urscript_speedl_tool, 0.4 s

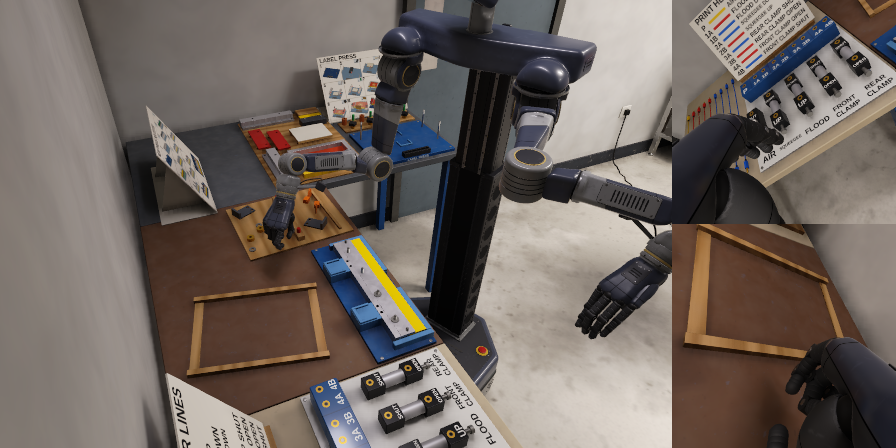R -160 923 1134, 1 100 0, -37 0 -93, 18, tips 17 24 106, 17 70 108, 6 44 75, -10 40 66, -21 40 59. L 530 740 677, 0 100 0, 91 0 42, 96, tips 15 12 123, 21 -106 124, 4 -106 125, -13 -107 122, -28 -104 102. Base. Camera 1014, -1 60 80, 100 1 0

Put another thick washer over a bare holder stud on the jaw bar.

speedl(in_tool([-0.252, -0.043, 0.054, 0.00, 0.00, 0.00]), a=5) # right
rq_move(209) # right
set_thumb([0.000, 0.000, 0.000]) # right
set_index([0.000, 0.000, 0.000]) # right
set_middle([0.000, 0.000, 0.000]) # right
set_ring([0.000, 0.000, 0.000]) # right
set_little([0.000, 0.000, 0.000]) # right
speedl(in_tool([0.001, -0.001, 0.000, 0.00, 0.00, 0.00]), a=5) # left
rq_move(0) # left
set_thumb([0.000, 0.000, 0.000]) # left
set_index([0.000, 0.000, 0.000]) # left
set_middle([0.000, 0.000, 0.000]) # left
set_ring([0.000, 0.000, 0.000]) # left
set_little([0.000, 0.000, 0.000]) # left
set_base([0.000, 0.000, 0.000])
